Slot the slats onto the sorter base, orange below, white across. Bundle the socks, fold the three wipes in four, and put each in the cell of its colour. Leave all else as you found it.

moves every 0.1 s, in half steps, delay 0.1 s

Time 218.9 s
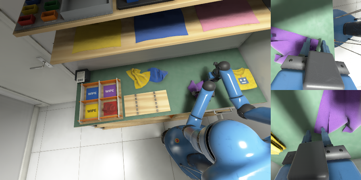C566 R628754366500600500400500495037e652712292 L613752327528596493475500403039e563718262

R497518504 L504520501
R497516504 L504518503
R497514504 L504518503
R497514504 L504516501
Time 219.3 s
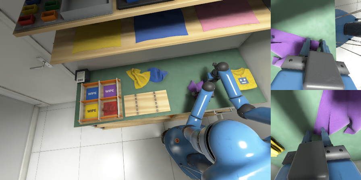C566 R627758366500600499400500496037e652712292 L614757327528596493475500403039e563718262

R498510502 L502510500
hold
hold
hold
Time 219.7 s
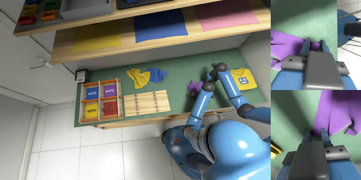C566 R627759367500600500400500496037e652712292 L615759327528596493475500403039e563718262

L500500498500500500494
L500500498500500500481
L499500496
L499500494500500500472
L499500494
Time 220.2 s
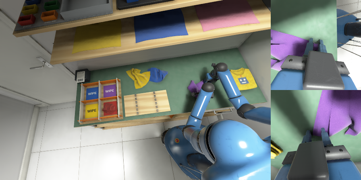C566 R627759367500600500400500496037e652712292 L615759326528596493475500403012e563718261

L499500496
hold
L500498498500500500496
hold
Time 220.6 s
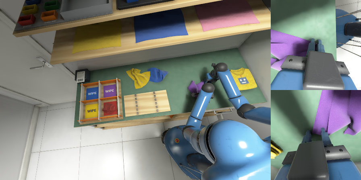C566 R627759367500600500400500496037e652712292 L614759326528596493475500403011e562718260

L500500498500500500490
hold
hold
hold
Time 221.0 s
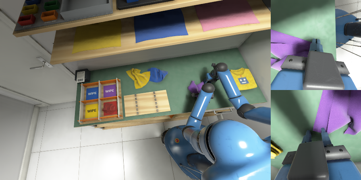C566 R627759367500600500400500496037e652712292 L614759326528596493475500403004e562718260

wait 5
R500502500
R500506500
R500506500
R500504498
R500506498
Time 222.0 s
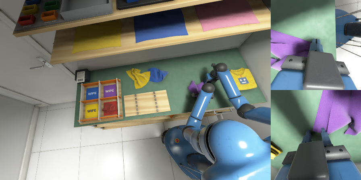C566 R627760367500600500400500496037e652712292 L614759326528596493475500403004e562718260

R500506498500500500495
R498504498
R496504499498500498490
hold
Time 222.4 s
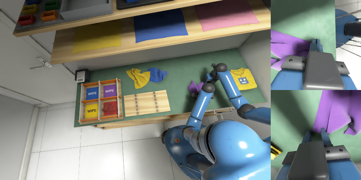C566 R626760367499600500400499496028e652712292 L614759326528596493475500403004e562718260

R498504498500500500495
R498506498
R498506498500500498494
hold
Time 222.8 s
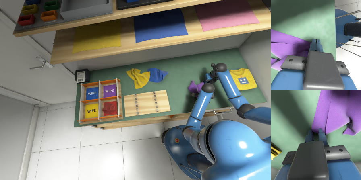C566 R625760367500600500400500496017e651712292 L614759326528596493475500403004e562718260

R498506498498500500492
R496506499498500500492
hold
R500508500500500500495
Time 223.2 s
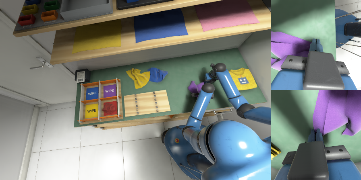C566 R625760367500600500400500496003e651712292 L614759326528596493475500403004e562718260

hold
hold
hold
R500500500502502500500 L495494503504496501500
R500490500504506501500 L489486504508492501500
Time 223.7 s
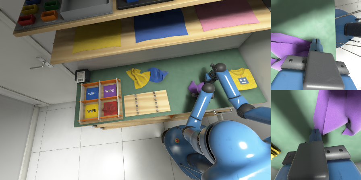C566 R625760367499600500400499496002e651712292 L614758326528596493475501403004e562718260

R500476502506510501500 L485476506514490504500
R500464502506512501500 L480468509519486505500
R498456502508516501500 L476462511523482506500
R497452504510520501500 L474458514523478506500
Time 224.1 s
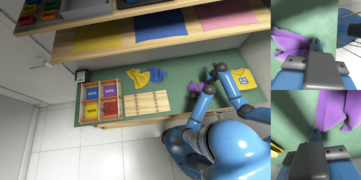C566 R624753367499600505400498506002e651712291 L610751328525596510486514402004e559719255

R495456503512524504500 L474460514520474503500
R496460501513528508500 L475462516516472498500
R496464501513530510500 L475464518515470494500
R495464503513530510500 L475464518515470494500
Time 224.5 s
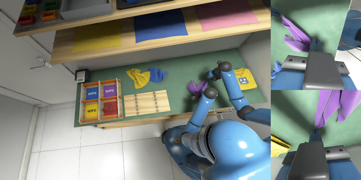C566 R623744368495599516404491526002e652713288 L604743332521594528507527404004e557719250

R496464501513530510500 L475464518515470496500
R498464502513532510500 L475464518513470496500
R498466502513532510500 L473464518513470496500
R498464502515530510500 L473464520513470496500
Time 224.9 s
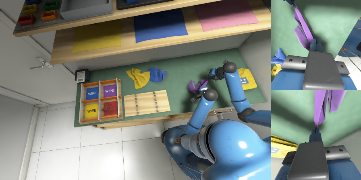C566 R623737368493597525412482544002e653714286 L599736335517590540527535410003e556719248

R498464502515530510500 L473464518513470496500
R497464504513530510500 L473464518515470496500
R497464504513530510500 L473464518515470496500
R498464502515532510500 L473464518513470496500
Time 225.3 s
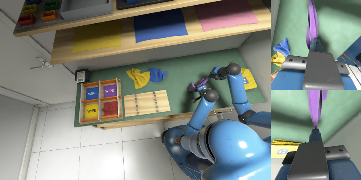C566 R622729368492593536426470560002e653715283 L593728340510584553548543423003e556719248

R500464500515532510500 L473462518513470494500
R502464500513530510500 L475464518511470494500
R500464500510530514500 L477466517508470489500
R500466498507530517500 L481466517504470484500
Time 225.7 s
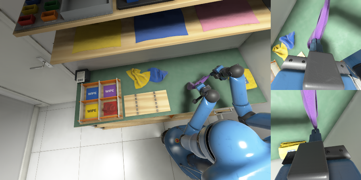C566 R621721368493588547445458572002e652715282 L588720344502578562566546440003e557719250

R500466498507528519500 L483466518503470482500
R500466498507528519500 L483466518503472480500
R501466496507528519500 L485466518503472480500
R501466494507528519500 L485466518503472480500
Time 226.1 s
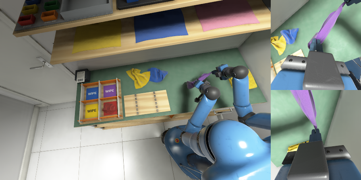C566 R621713367491584553469447579002e652716281 L585712348500576565583536458003e559719256

R499466494507528519500 L487466520505472481500
R499466496507528519500 L487466520503472480500
R501466496507528519500 L487464520503472480500
R499466494507528519500 L487464520505472481500
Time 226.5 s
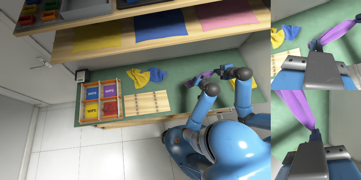C566 R621705366490580560495440580002e651716281 L582704353498574567595523478003e562718263

R499466494507528519500 L487466520505472481500
R499466494507526521500 L487466520503474480500
R499470494507524519500 L487468518505476483500
R499474496506520515500 L490474515504478486500
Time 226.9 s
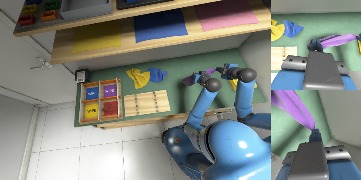C566 R620698365491575566521437575002e650715281 L579697357495573569600508498003e564716270

R499480496504516511500 L494480511502484488500
R501486496503512509500 L495486507501490492500
R500492498 L497494504501494496500
L500496502
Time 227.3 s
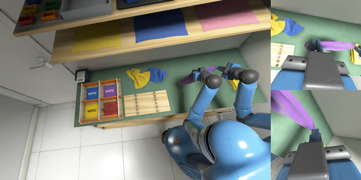C566 R620694364493572569534437570002e649715282 L577693360493572569600501509003e565715274

L500498500
hold
hold
hold
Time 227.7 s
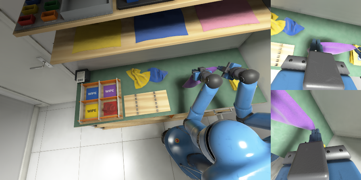C566 R620694364493572569534437570002e649715282 L577693360493572569600500510003e565715274

hold
hold
hold
hold
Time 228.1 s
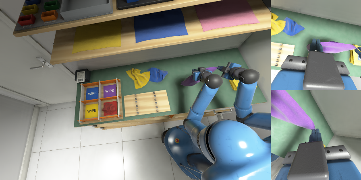C566 R620694364493572569534437570002e649715282 L577693360493572569600500510003e565715274

hold
hold
hold
hold
